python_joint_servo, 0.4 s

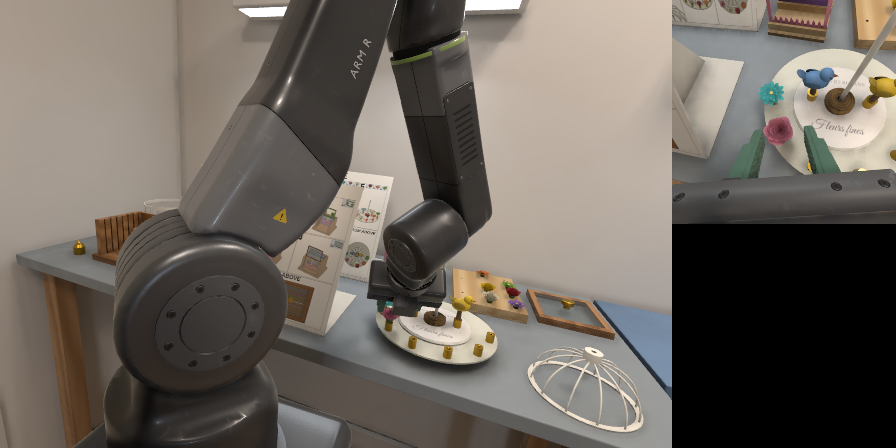R joints 42 32 120 90 31 47, 395 -147 882, 65 11 -75, 17 -99 0, 43. Torso joints 449. Base. Camera -157 -173 1162, 93 26 -25, 29 -95 9
arm.servo_j([0.735, 0.551, 2.089, 1.567, 0.548, 0.812])
arm.gripper.move(0.043)
torso.move(0.449)
base.move(0.000, 0.000, 0.000)

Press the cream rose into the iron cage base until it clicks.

arm.servo_j([0.815, 0.479, 1.935, 1.243, 0.620, 1.181])
arm.gripper.move(0.046)
